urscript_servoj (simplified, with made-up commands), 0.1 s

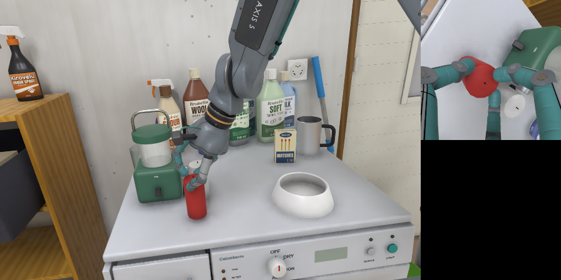R joints -27 29 120 62 25 -51, 475 305 942, 18 46 -87, 96 9 25, 35, tips 0 -31 146, 10 6 140, -25 21 146. Torso joints 518. Camera -54 287 1229, 93 -7 -36, -10 -99 -8
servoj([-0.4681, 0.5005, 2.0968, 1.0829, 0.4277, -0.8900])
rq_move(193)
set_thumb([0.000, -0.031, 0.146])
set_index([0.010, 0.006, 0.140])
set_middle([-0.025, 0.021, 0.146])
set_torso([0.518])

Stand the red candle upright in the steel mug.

servoj([-0.4353, 0.4114, 2.1077, 0.9238, 0.4044, -0.6170])
rq_move(220)
set_thumb([0.000, -0.015, 0.140])
set_middle([-0.011, 0.000, 0.139])
